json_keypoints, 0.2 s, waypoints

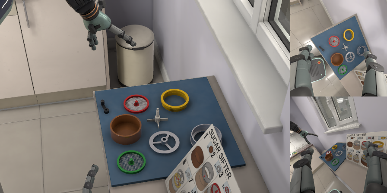R 451 -189 339, 34 94 -7, 88 -34 -34, 126, tips 0 -75 146, 12 74 147, -12 74 147. L 289 403 316, 35 26 -90, 93 -19 30, 126, tips 0 75 145, 12 -74 147, -12 -74 147. Camera 648 -853 1266, -14 72 -67, 98 19 0
{"right": {"points": [409.8, -301.9, 347.8, 386.6, -164.3, 363.9, 514.6, -214.4, 314.5], "thumb": [0.0, -74.9, 145.6], "index": [11.5, 73.6, 146.8], "middle": [-11.5, 73.6, 146.8]}, "left": {"points": [247.5, 371.2, 424.4, 357.2, 388.8, 338.5, 220.8, 416.5, 294.1], "thumb": [0.0, 75.2, 145.4], "index": [11.5, -74.1, 146.5], "middle": [-11.5, -74.1, 146.5]}}

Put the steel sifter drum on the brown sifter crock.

{"left": {"points": [249.4, 371.6, 422.4, 352.1, 390.6, 334.2, 230.0, 415.4, 294.4], "thumb": [0.0, 62.9, 145.5], "index": [11.5, -61.9, 146.6], "middle": [-11.5, -61.9, 146.6]}}
